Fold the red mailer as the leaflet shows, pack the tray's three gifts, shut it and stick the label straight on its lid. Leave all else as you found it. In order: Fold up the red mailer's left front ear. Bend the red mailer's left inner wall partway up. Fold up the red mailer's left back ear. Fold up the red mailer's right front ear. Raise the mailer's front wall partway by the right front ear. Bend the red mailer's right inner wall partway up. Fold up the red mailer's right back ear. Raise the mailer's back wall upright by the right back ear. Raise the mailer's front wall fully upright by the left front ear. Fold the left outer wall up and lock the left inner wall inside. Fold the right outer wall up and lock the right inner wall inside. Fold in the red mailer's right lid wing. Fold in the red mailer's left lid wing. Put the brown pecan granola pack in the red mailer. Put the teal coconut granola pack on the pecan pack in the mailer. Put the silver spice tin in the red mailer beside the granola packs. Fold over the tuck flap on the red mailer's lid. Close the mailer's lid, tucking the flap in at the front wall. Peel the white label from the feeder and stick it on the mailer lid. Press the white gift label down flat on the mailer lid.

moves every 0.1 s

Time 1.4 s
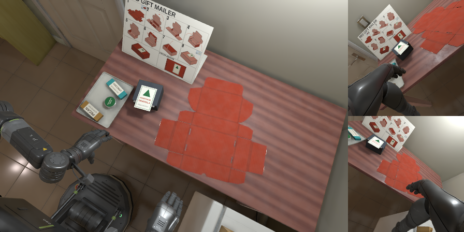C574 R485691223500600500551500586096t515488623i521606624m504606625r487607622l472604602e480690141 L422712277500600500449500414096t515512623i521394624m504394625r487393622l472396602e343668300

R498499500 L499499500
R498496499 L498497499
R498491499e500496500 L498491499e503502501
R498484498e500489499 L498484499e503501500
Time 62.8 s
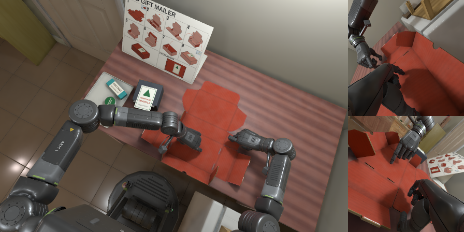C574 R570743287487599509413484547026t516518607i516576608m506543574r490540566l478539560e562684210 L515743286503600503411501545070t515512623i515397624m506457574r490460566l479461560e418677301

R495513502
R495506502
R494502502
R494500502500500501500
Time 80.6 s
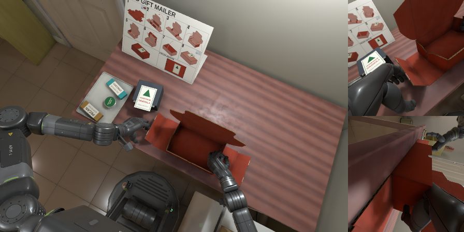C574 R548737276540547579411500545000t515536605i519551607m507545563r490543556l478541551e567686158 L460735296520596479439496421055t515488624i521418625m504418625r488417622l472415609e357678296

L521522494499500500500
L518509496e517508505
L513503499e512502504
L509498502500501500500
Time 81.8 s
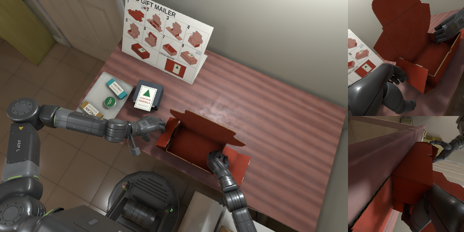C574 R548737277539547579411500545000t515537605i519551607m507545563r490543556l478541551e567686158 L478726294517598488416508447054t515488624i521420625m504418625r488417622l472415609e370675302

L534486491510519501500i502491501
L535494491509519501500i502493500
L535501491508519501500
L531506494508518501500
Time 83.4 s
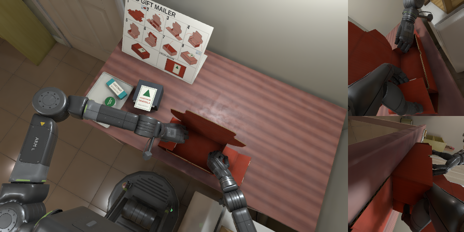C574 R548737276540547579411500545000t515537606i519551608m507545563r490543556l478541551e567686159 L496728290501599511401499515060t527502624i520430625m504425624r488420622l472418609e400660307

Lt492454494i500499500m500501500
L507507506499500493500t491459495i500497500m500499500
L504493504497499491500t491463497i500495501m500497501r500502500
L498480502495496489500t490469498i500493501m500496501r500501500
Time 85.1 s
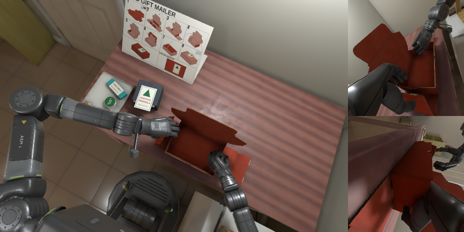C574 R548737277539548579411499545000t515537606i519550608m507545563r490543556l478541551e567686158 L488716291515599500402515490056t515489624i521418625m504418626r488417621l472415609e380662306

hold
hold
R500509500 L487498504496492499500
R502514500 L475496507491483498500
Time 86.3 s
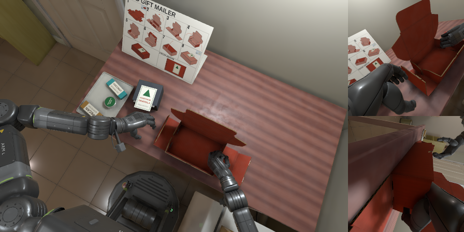C574 R548737277539548579411499545000t515537606i519551608m507545563r490543556l478541551e567685159 L467717296525596485422510438056t515489624i521418625m504418626r488417621l472415609e356669298

L488528503492483500500
L492531502493484500500
L496521502496489500500
L499508502
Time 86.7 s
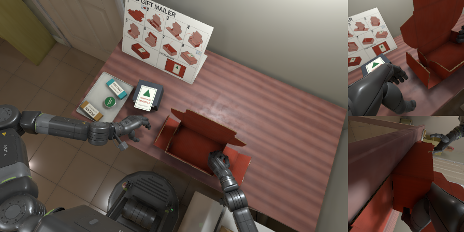C574 R548737277539548579411499545000t515537606i519551608m507545563r490543556l478541551e568685159 L461729297530594481439503420056t515489624i521418625m504418626r488417621l472415609e354675295

hold
hold
L502500501
R500514501501500499500 L505507500499500499500
R499514501504503498500 L509519498498499498500
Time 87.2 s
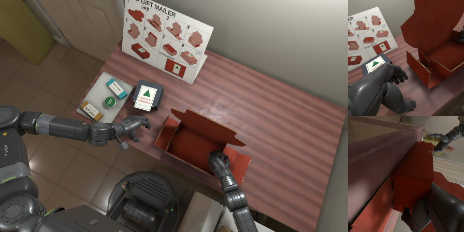C574 R548737277539547579411499545000t515537606i519551608m507545563r490543556l478541551e567686158 L462730296531593481440503420056t515489624i521418625m504418626r488417621l472415609e355676295

R501514500506505496500 L515526496497498497500
R504515499506506495500 L520524493497498497500
R504515498506505496500 L521513494499497499500
L519498497501497502500
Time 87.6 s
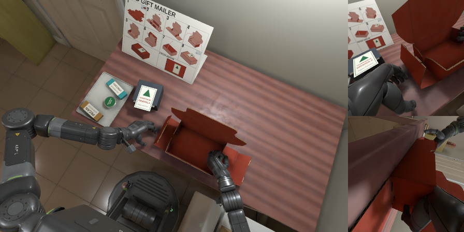C574 R549737277545544577414500551000t515537606i519550608m507545563r490543556l478541551e561697154 L469739294534592479443503418056t515489624i521418625m504418626r488417621l472415609e361684296

L518487500504497504500
L519483501505497504500
L520484501506497505500e530496511
L522486501507497505500e533494512
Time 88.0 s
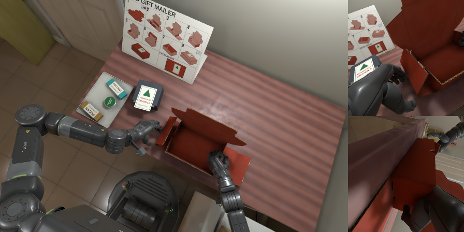C574 R549737277546544577414500551000t515537606i519550608m507545563r490543556l478541551e560697154 L475734294531594485446504416055t515489624i520420625m504418626r488417621l472415609e371684300

L524488501509498506500i501497500e538496510
L524490500509499506500
L524492498509499506500i501496501
R501515500 L523496496509499505500i501496501
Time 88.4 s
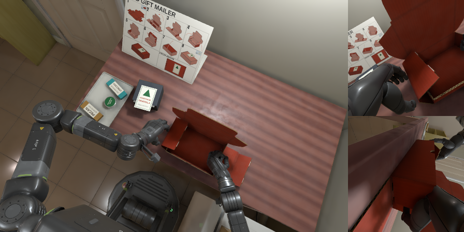C574 R549737276546544577414500552000t515537606i519550608m507545563r490543556l478541551e560697154 L484729294522597499448511415055t515489624i521419625m504418626r488417621l472415609e387683303

L520497495510501504500i501496500
L515497495513504503500
L510497496512506504500
L507499496508508505500e512491503
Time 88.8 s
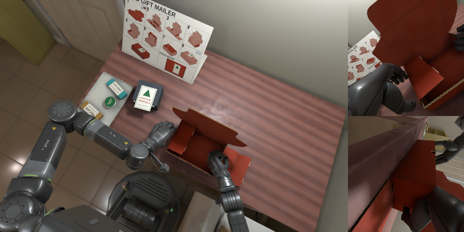C574 R549737276546544577414500552000t515537606i519550608m507545563r490543556l478541551e560698154 L490728292518597513445522419057t515489624i521417625m504418626r488417621l472415609e398683303

L507500497503512506500
L508501496499515506500i503498500
L510501494497518505500i503498501
L512501493497521503500i506498501
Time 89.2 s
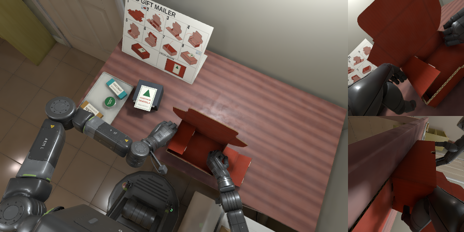C574 R548737277546544577414500552000t515537606i519550608m507545563r490543556l478541551e560698154 L490727292512598515430519431057t515489624i516417625m504418626r488417621l472415609e398678304

L513501490497523502500i508499501
L515501488497524501500i510499501
R503515498505500497500 L516502485497525499500i511498501e493489502
R503515498 L516503485498526498500i512495501
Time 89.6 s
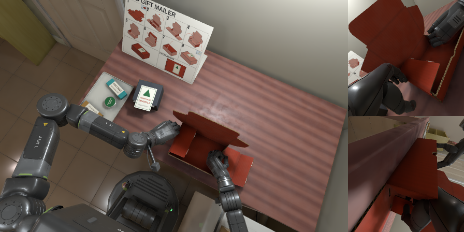C574 R549737277547542577414501552000t515536606i519551608m507545563r490543556l478541551e560698153 L493727292514598511414517452051t515489624i517428624m504418626r488417621l472415609e394674305

L513505490499524499500i510487501
L511507491499524501500i510482501
L511508489498523504500i509477502
L511510486499522506500i511473502
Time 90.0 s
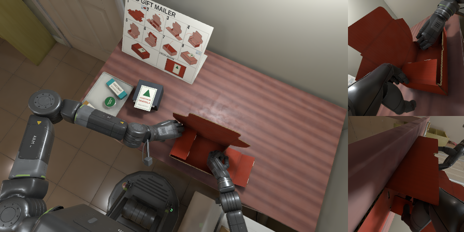C574 R549737277547541578415501552000t515536606i519551608m507545563r490543556l478541551e559698153 L494727293516598510405518475047t515489624i520434623m504420625r488417621l472415609e391668307

L512512484500521507500i511469502m501497501
L512514483501521507500i512466501m501495501
R503501500500500501500 L504500500500500500500i512462501m501492501
L502501499498495499500i512458500m501490502
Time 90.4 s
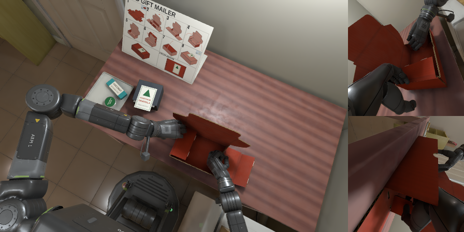C574 R549737276547543577415501552000t515536606i519551608m507545563r490543556l478541551e560697153 L495726294512599511401512494047t515489624i523434623m504420625r488417621l472415609e393661307

Li510456498
L502503499500501501500i500492498m500501500
Li492517503
R498503501 Li490522503
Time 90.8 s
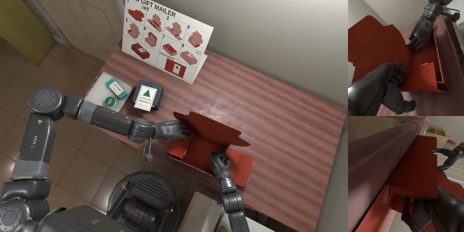C574 R551737276547542577415499552000t515537606i519550608m507545563r490543556l478541551e560698153 L497726293512599511401513492067t515489624i530397623m504417625r488417621l472415609e393662307

Li493516501
L498502501i497507500
Li498504500
Li499504501m500500501
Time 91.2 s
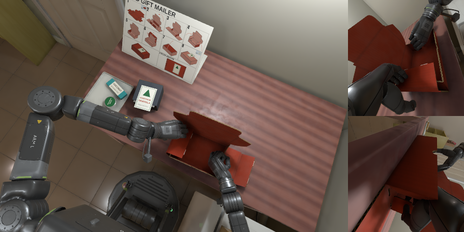C574 R550737276547542578415500552000t515536606i519550608m507545563r490543556l478541551e560698153 L497726293512599511401513492058t515489624i521415625m504417625r488417621l472415609e393662307

Li499505501
hold
Li499505500
hold
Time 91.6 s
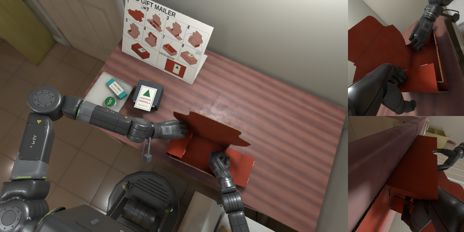C574 R550737276547542578415500552000t515536606i519550608m507545563r490543556l478541551e560698153 L497726293513599511401514492057t515489624i521417626m504418626r488417621l472415609e393662307

hold
Li500505499
R499503501500499499500 Lm501500499
R502502499500498499500
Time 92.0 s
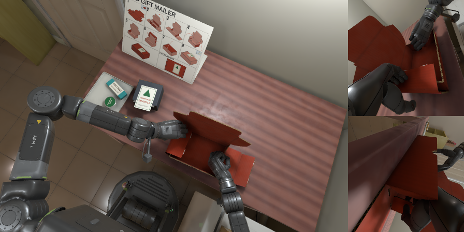C574 R550737276547542578415500552000t515536606i519550608m507545563r490543556l478541551e560697153 L497726293513599511401514492056t515489624i520418625m504418626r488417621l472415609e393662307

R505502498500497500500 L499502498498498500500
R507502497 L503502490495495499500i501503500m499500500
R509504496501498499500 L506502483494496498500
R507508497 L508502481496500498500i501501501
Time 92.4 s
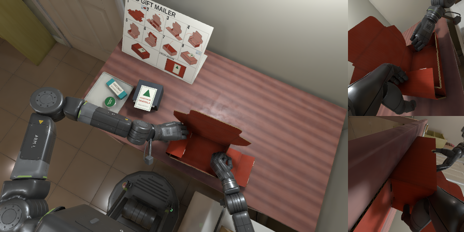C574 R552736275544542579413499549000t515537606i520550607m507545563r490543556l478541551e564690154 L498726290514599507402515487055t515489624i521421625m504418625r488417621l472415609e394665307

R505510497501500499500 L508502483499504499500i501500501
L507503487501506501500i501499501
L506505491502507504500i500498500
L506506495503508506500t502499500
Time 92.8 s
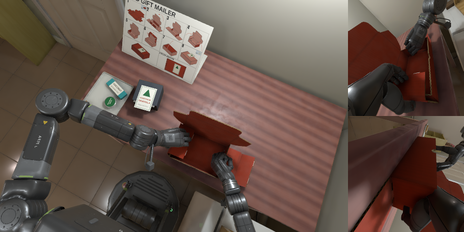C574 R553737275544543579413500549000t515537606i520550607m507545563r490543556l478541551e565689154 L500727284514599507401514495056t514489624i521420626m504418625r488417621l472415609e398665307

L505508499503509507500
L503509502504511507500
L502508503504510505500i500499500
L501504503502506503500m501500501e506490500
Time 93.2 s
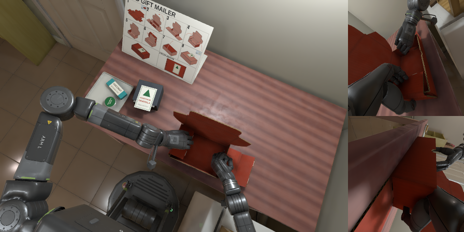C574 R553737275544543579413500549000t515537606i520550607m507545563r490543556l478541551e565689154 L501731284506599511401505509056t515489624i521418626m504418625r488417621l472415609e404660306

hold
hold
R503509499
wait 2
Lm500500499
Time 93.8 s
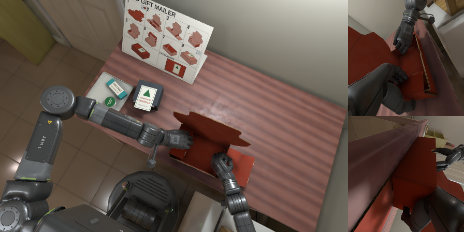C574 R553737275544543579413500549000t515537606i520550607m507545563r490543556l478541551e565689154 L501731284505599511401504511056t515489624i521418626m504417626r488417621l472415609e405659306

L500500499
hold
L501500500
hold
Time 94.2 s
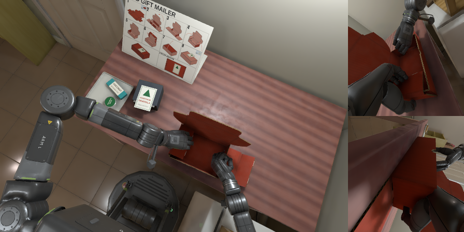C574 R553737275544543579413500549000t515537606i520550607m507545563r490543556l478541551e565689154 L501731284505599511401504511056t515489624i521418626m504417625r488417621l472415609e405659306

Lm499501500
hold
R503509499504499497500
R503510499506499496500 Lm500501501
R503510499506500496500
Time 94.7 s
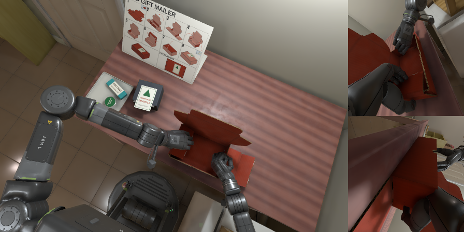C574 R553736275545540580413500549000t515536606i520550607m507545563r490543556l478541551e564690153 L501731284505599511401504511056t515489624i521418626m504417625r488417621l472415609e405659306

R503511498506500497500
R503512498506499497500
R503512498506499497500
hold
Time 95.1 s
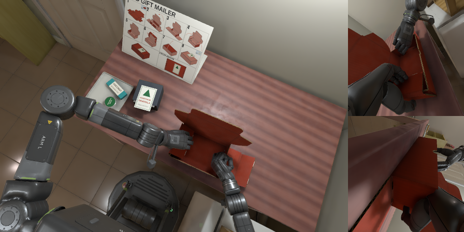C574 R553736275545540580413500549000t515536606i520550607m507545563r490543556l478541551e564691153 L501731284505599511401504511056t515489624i521418626m504417626r488417621l472415609e405659306

hold
R502508498504499499500t504520488i504483487 Lm500502499
R501505498501498500500t501508496i501493496
R501502499501498500500t500499500i500500501
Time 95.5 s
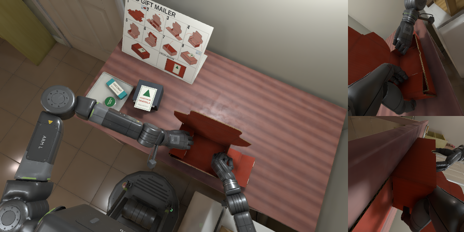C574 R553737275544543579412501548000t515536606i521550608m507545563r490543556l478541551e565689154 L501731284505599511401504511056t515489624i521418626m504418625r488417621l472415609e405659306

R501499499500499501500t500498500i500501500
R499497496499499501500t500498500i499502500
R497496493498499501500t500498500i499503500
R495497492t501495500i499506500m500500501r500499501l500500501 Lm501500500
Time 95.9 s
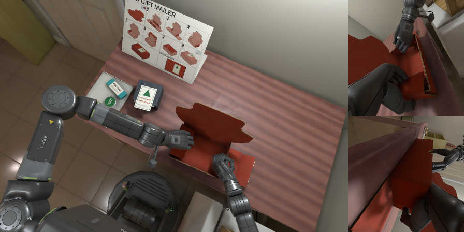C574 R553736273543546578412501548001t515533606i519553608m507545563r490543556l478541551e567685153 L502731284505599511401504511055t515489624i521418626m504419625r488417621l472415609e405659306

R495499494501500500500i498509500m500499505r500497503l500500503
R497502496t502499500i499507500m500499506r500498506l500499503 Lm500500501
R498504500t501502500m500500506r500499505l501498505 Lm500500501
R500503503t501503500m500500506l500499503
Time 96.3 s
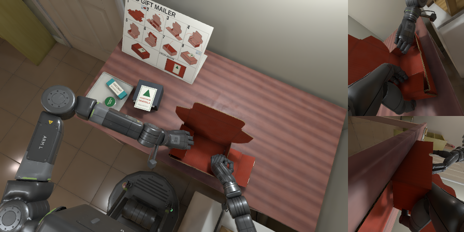C574 R553737272543545578412500548006t517531606i518561608m507544569r490541561l478540555e566686152 L502731284505599511401504511056t515489624i521418626m504418625r488417621l472415609e405659306

R501503505m500500505r500500502l500500503
R502503506m500500502r500500502l500500502
R502503507t500502500i500497500m500500502r500500503l501499503
R501502506t500504500i500495500r500500503
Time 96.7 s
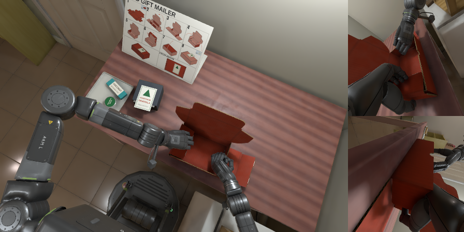C574 R553737274543546578412500548003t517533606i518560608m507544574r490540565l479539559e567685154 L502731284505599511401504511056t515489624i521418626m504418626r488417621l472415609e405659306

R501502504t500504500i500495500
Rt500498500i501495500 Lm500500499
Rt500498500i501495500
Ri500499499
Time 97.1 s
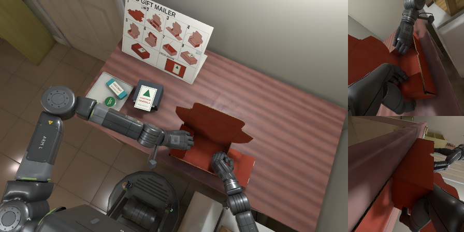C574 R553737274543546578412500548001t517533607i519553608m507544574r490540566l479539560e567685155 L502731284505599511401504511056t515489624i521418626m504417625r488417621l472415609e405659306

Rt501507497i501495496m500500499r500500499l500500499 Lm499500500
Rt502516492i503488492m500500497r500500497l500500497
Rt503522486i504482487l501500497
R499503501499500501500t503522485i504483487m500500497r500500497
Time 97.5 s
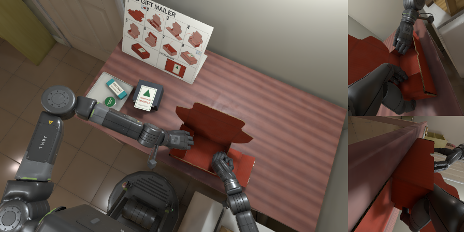C574 R553738274542546578412500548000t518536606i520550606m507545573r490540563l479539557e567685155 L502731284505599511401504511056t515489624i521418626m504417625r488417621l472415609e405659306

R500505500497500502500t503523485i504482487m500500497r500500497l501501497
R500507499496500502500m500500497r500500497
R500508499495500502500i504482486m500500497r500500497l500500498
R500508500495500503500t504523484m500500497r500500497l500500498 Lm501501501
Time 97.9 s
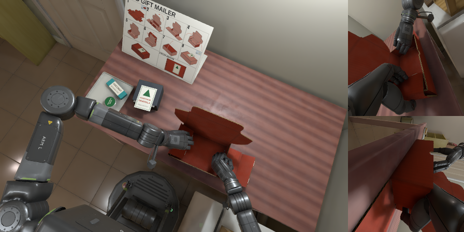C574 R553739273540552575412500547000t517536606i520550606m507546570r490540560l479539554e569682157 L501731284505599511401504511056t515489624i521418626m503417625r488417621l472415609e405659306

R501508500495501503500
Rm500500497r500501498l500501498
R500506501498500501500
hold
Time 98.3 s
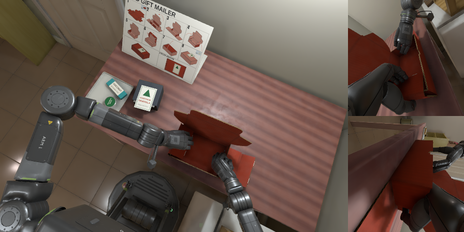C574 R553739273540555573412500548000t517536606i520550606m506548568r491541558l479540552e570679159 L501731284505599511401504511056t515489624i521418626m504418626r488417621l472415609e405659306

Rm500499498r499501499l500501499 Lt500500501
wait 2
Rr500501499 Lt500499500
L499500502m500500499
Lt500499499
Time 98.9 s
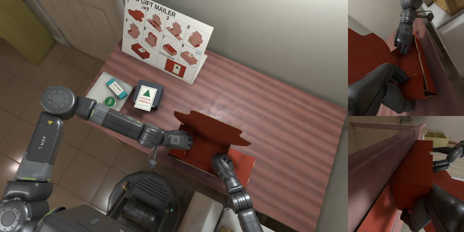C574 R553740273539556573412500548000t517536606i520550606m506548567r490542556l478541551e570679159 L501731284505599511401504511056t515489625i521418626m504418626r488417621l472415609e405659306

hold
L499500501
hold
hold
R502506503498500501500 L503505510506506502500t500495500i500505500m500505500r500505500l500507500
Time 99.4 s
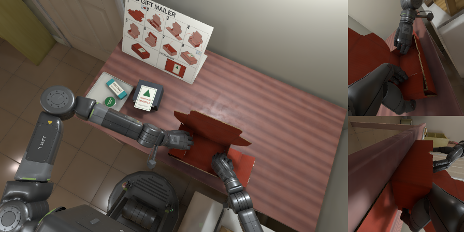C574 R553740273539556573412500548000t517536606i520550606m506548567r490543556l478541551e570679159 L501731284505599512401504512056t515489624i521418626m504417625r488417621l472416609e404659306

R503507504 L506510517512512503500
R504507504497501501500 L505513516514514503500t500495501i500505500r500505500l500506500
R503508504497501501500 L501515511514513502500t500496500i499500500m500499500r500505500l500506500
L499514508515510500500t500496500i500499500r500505500l500506500
